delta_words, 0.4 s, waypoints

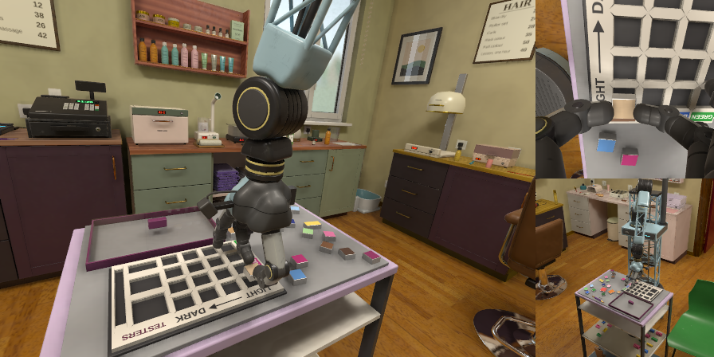R -3 284 388, -3 100 6, -50 -7 86, 20, tips 0 -24 158, 30 100 173, 0 20 160, -30 100 173. Base. Camera 329, 2 28 96, 100 -8 0

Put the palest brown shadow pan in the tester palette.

R left 2 down 15 close 15t500502499i500510495m500497498r500510495 B500500500
